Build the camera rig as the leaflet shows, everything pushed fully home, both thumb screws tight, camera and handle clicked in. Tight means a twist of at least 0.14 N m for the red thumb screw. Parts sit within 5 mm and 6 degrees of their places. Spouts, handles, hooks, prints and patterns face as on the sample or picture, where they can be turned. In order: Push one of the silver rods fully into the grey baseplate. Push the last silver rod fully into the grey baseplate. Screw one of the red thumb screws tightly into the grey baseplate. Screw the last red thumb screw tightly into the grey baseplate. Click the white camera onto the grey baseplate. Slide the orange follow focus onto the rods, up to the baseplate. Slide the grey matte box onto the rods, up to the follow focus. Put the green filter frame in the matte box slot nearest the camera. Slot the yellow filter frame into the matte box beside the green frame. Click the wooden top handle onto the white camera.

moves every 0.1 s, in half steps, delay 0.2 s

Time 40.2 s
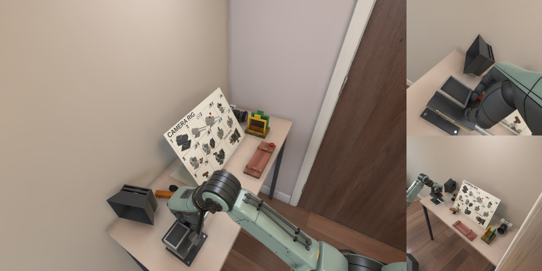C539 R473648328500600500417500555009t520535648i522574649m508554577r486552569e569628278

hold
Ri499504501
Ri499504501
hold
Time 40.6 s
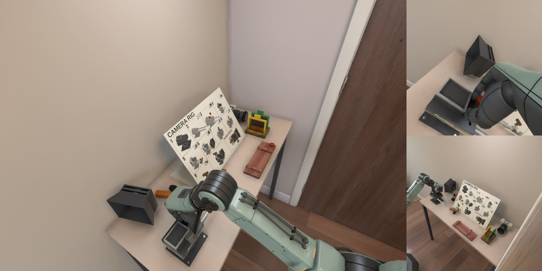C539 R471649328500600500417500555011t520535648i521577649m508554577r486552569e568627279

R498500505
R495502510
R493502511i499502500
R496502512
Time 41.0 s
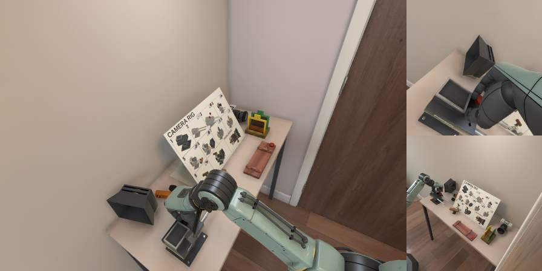C539 R471649329500600500417500555012t520535648i521578650m508554577r486552569e568627279

R498502513
R501502515
R503502514i500499500
R503502514
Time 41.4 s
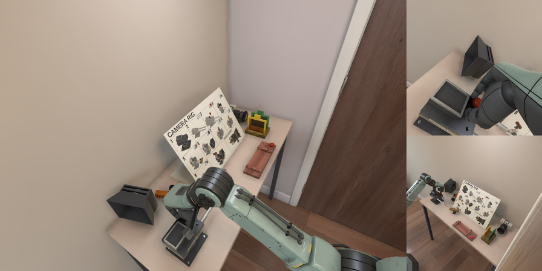C539 R469649331500600500417500555013t520535648i520580650m508554577r486552569e566626280

R505500513i500497500
R508500510
R510500509i500496499
R510500509i500495499
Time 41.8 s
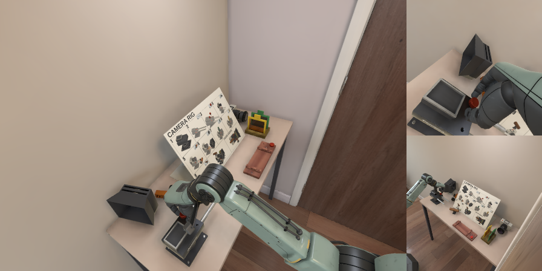C539 R470649334500600500417500555013t520535648i520581651m508554577r486552569e566625282

R511500507i501494498
R512500504i501493498
R512500504
R513500502i501492499
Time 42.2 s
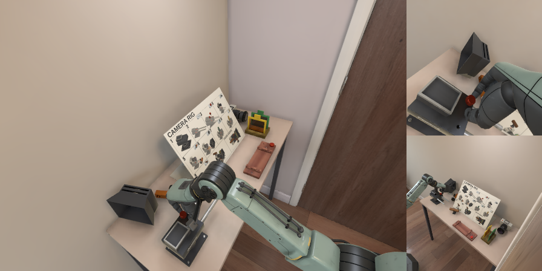C539 R471649336500600500417500555013t520535648i520581650m508554577r486552569e567626282

R514500497i501492499
R513500495i501492499
R513500493
R512500492i501493498
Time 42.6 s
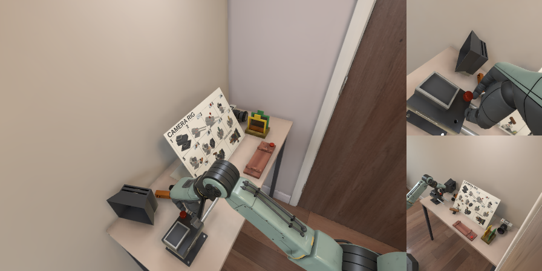C539 R474649337500600500417500556012t520535648i520579650m508554577r486552569e569626282

R509500490i501493498
R509500490i500497499
R506500487
R506500487i500499500
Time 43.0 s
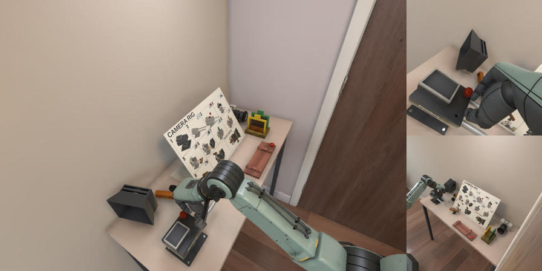C539 R476649336500600500417500556010t520535648i521575649m508554577r486552569e570628282

R504502486i500501500
R501502485
R498502484i500503501
R498502484i500504501
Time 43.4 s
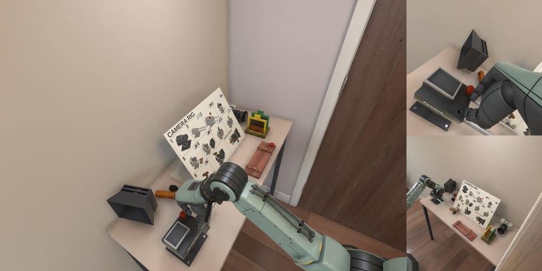C539 R478649334500600500417500556009t520535648i521573649m508554577r486552569e572629281

R497502486
R493504487i499505501
R492504488i499506502
R492504488i499507502
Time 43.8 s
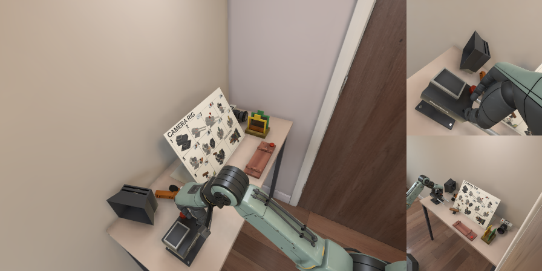C539 R478648331500600500417500556009t520535648i521574649m508554577r486552569e572630279

R490504491i499508502
R487504494
R486502496i499508501
R486502496i499509501
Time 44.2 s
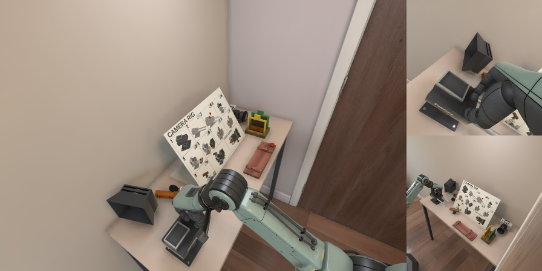C539 R476649328500600500417500556010t520535648i521575649m508554577r486552569e572630278

R487502498
R488502502i499509501
R489502506
R489502506i499508501
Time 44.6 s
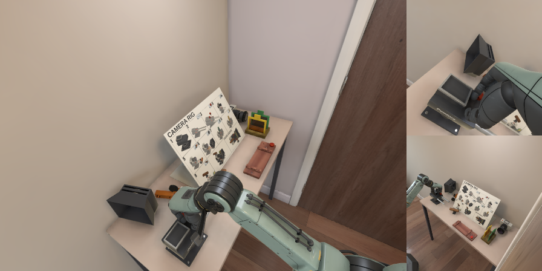C539 R474649327500600500417500555011t520535648i521576649m508554577r486552569e570629278

R490502508
R491502512
R491500512i499502501
R493498511
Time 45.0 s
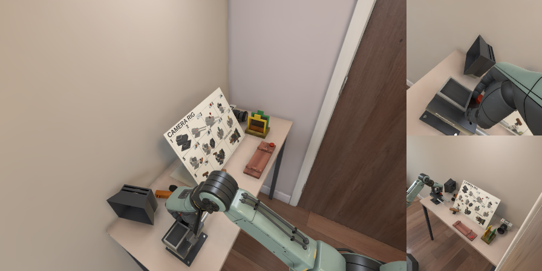C539 R471649328500600500417500555014t520535648i521583650m508554577r486552569e568628279

R496500512i499499500
R498500511i500497500
R500500511i500496499
R500500513i500496499
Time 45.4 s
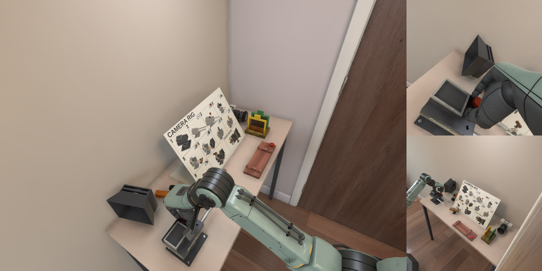C539 R470649330500600500417500555015t520535648i520584651m508554577r486552569e567626280

R503500514i500496499
R507498514
R508498512i500496499
R508500510i500495499
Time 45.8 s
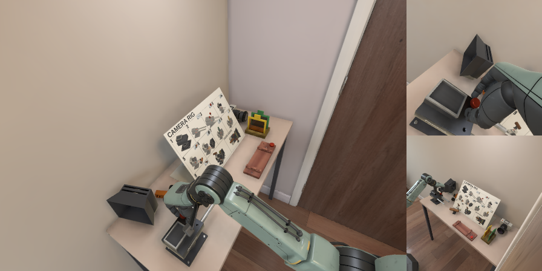C539 R470649333500600500417500555013t520535648i520581650m508554577r486552569e566625281

R510500509i500494499
R512500509i500493499
R513500506
R514500504i501492498
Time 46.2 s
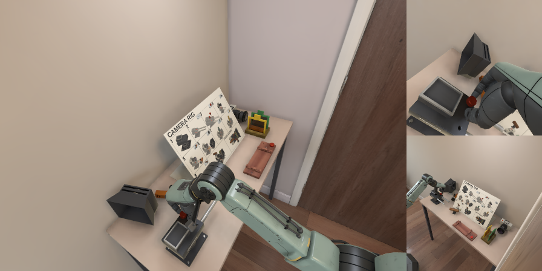C539 R471649335500600500417500555013t520535648i520581650m508554577r486552569e567625282

R513500502
R512500498i501491498
R513500495
R514500493
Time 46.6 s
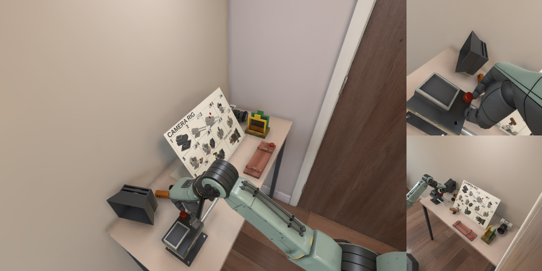C539 R473649337500600500417500556013t520535648i520580650m508554577r486552569e568626283

R512500492i501492498
R509500490
R509500488
R508500487
